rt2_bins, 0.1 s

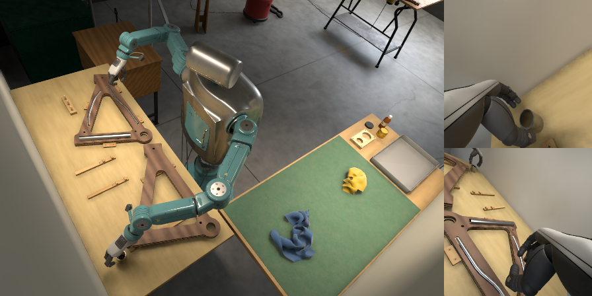R 341 -419 172, -1 4 -100, 97 25 0, 10, tips 18 29 106, 18 65 108, 7 43 74. L 694 335 68, 0 0 -100, -98 -19 0, 62, tips 15 -8 124, 21 -85 125, 4 -85 125. Base. Camera 750 742 1275, -46 -41 -79, -80 58 16

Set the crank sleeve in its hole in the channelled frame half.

0 128 128 128 128 128 128 228 128 128 128 128 128 128 128 128 128 128 128 125 128 128 128 96 128 126 128 128 130 128 128 130 128 128 128 128
